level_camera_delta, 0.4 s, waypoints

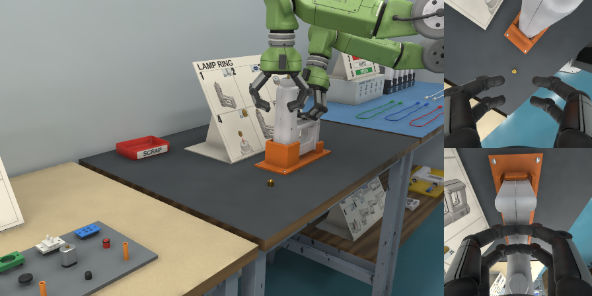R 227 287 1134, -25 93 -28, 74 0 -67, 0, tips 18 -6 129, 18 5 129, -18 6 131, -18 -6 130. L 135 221 955, 1 100 0, 100 -1 -5, 40, tips 19 28 131, 18 -28 130, -18 -28 130, -18 28 130. Base. Camera 399, 0 31 95, 100 -1 0

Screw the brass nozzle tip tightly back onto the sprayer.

R501503500500500500500t500506497i500490495m500489493r500511493 L487597456500500501501t500501500i500500500m500500500r500500500 B500500500
